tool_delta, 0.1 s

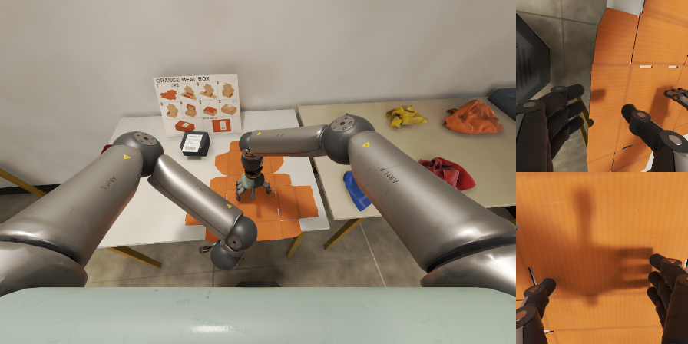R -20 741 416, 0 100 0, -100 0 -9, 116, tips 0 -68 145, 23 65 147, 0 66 147, -23 66 147. L -83 710 205, -3 91 40, -7 -41 91, 46, tips 0 34 145, 23 -30 147, 0 -30 147, -23 -30 147. Base. Head 0 54. Camera 777, 0 82 58, 100 0 0

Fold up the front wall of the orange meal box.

R502489497500498501482t500509500i500490500m500489500r500489500 L502489516486499501479t500488500i500512500m500512500r500512500 B500500500
